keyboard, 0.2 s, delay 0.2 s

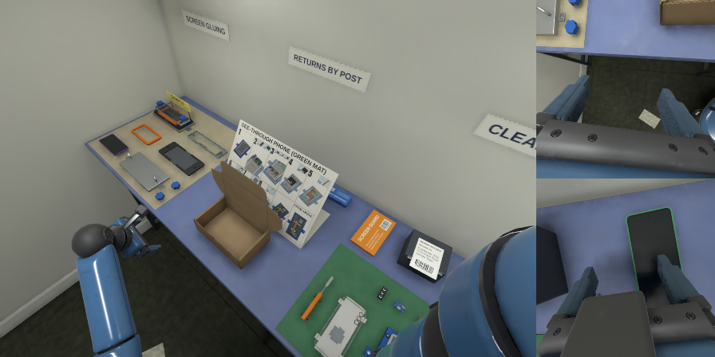R 624 786 236, 33 85 42, 78 0 -62, 86. L -374 700 388, 4 85 53, 66 37 -65, 94. Base. Camera 829, 0 75 66, 100 0 0

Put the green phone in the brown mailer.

R> d12 f8 s7 x3
